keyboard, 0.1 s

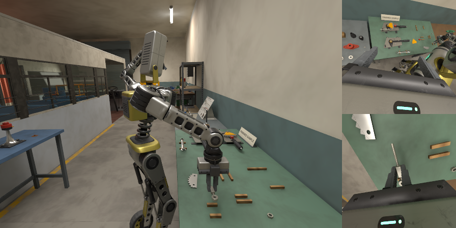R 151 429 569, 0 100 -1, 100 0 -1, 13. L -68 -77 1383, 63 70 -35, -37 -14 -92, 110. Base. Camera 495, -1 22 98, 100 2 0

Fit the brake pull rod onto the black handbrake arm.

R> d5 r2 w26 x12
